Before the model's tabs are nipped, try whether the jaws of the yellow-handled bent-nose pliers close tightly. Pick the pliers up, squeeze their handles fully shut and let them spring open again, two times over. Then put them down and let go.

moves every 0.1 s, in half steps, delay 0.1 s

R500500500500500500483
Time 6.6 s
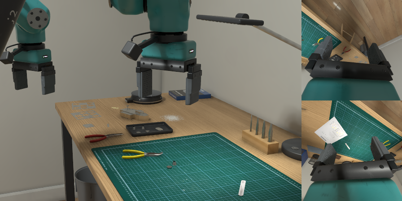C514 R510547442500600500415500552094 L421562517500600499415500552094

R496506515500504500500
R489516537500510500500
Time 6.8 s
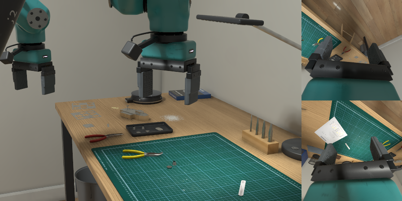C514 R509547442500600500415500553086 L421562517500600499415500552094

R481528564500518500500
R475536584500524500500
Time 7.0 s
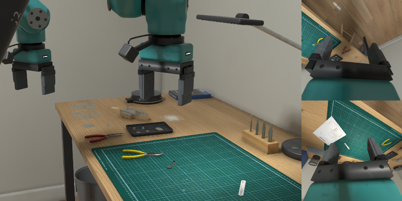C514 R508549447500600500418500557077 L421562517500600499415500552094

R471542596500526500500
R470544598500526500500
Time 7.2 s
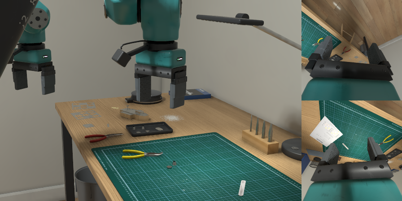C514 R505553457500600499424501565077 L421562517500600500415500552094

R470546598500528500500
R471546596502528501500
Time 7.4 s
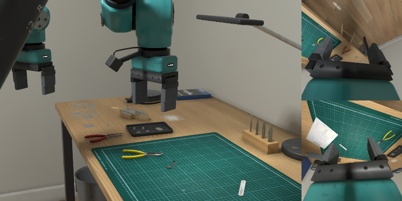C514 R502558468500600499431501572077 L421562517500600500415500552094

R472546595503526500500
R472550595501526498500
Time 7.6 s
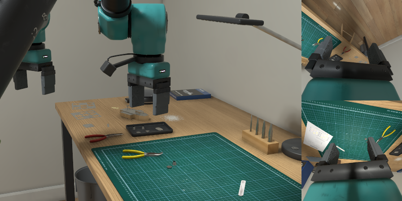C514 R499563479500600499439500579077 L421562517500600500415500552094

R471550596500526500500
R471554596502528501500
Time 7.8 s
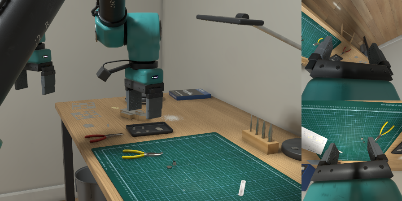C514 R496569489500600499447501585077 L421562517500600500415500552094

R472556595502528501500
R473556590500526500500
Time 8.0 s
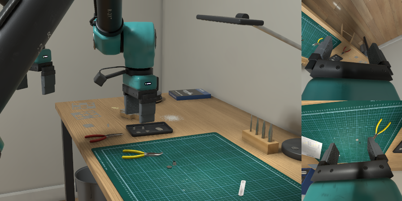C514 R493575500500600499456500590077 L421562517500600500415500552094

R473560590501526498500
R473564588503528500500
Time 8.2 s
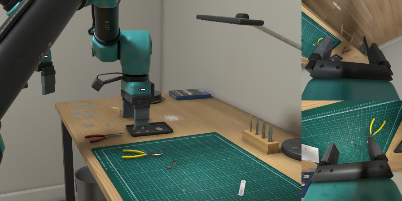C514 R490581510500600499465501594077 L421562517500600500415500552094

R475570584502528501500
R476576580500528500500
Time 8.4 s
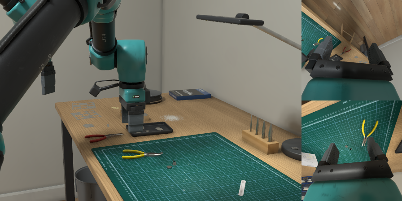C514 R487588519500600500476500597077 L421562517500600500415500552094

R480576565501524498500
R485574549503522500500
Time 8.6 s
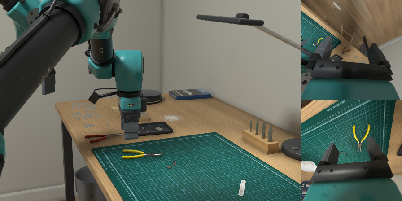C514 R485594526500600499483501599077 L421562517500600500415500552094

R493564532502518501500
R498550516500512500500
